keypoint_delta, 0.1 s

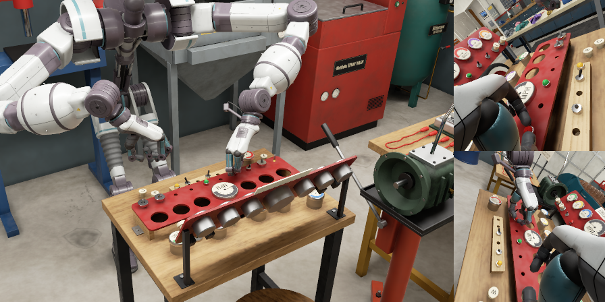R -215 826 1305, 0 100 0, 100 0 5, 15, tips 24 33 133, 26 83 136, 9 54 93. L 53 931 1412, -2 100 -10, 30 10 95, 4, tips 24 -40 133, 28 -72 136, 9 -55 79. Base. Camera 1806, 1 51 86, 100 -3 0

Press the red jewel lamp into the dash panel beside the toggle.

R500500500505500500496500500t500500499i500499499m500501500 L500502500499500496501500504t503480490i503519489m500500501 B500500500
